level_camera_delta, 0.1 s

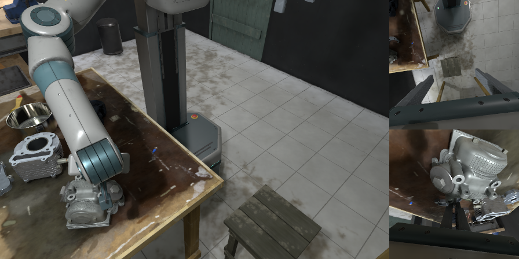R -268 558 468, -35 74 58, -94 -24 -26, 9. L 257 178 687, 0 100 0, 76 0 65, 128. Camera 633, 0 67 75, 100 -1 0

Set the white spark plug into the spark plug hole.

R501499499500500500491 L500500500500500500500
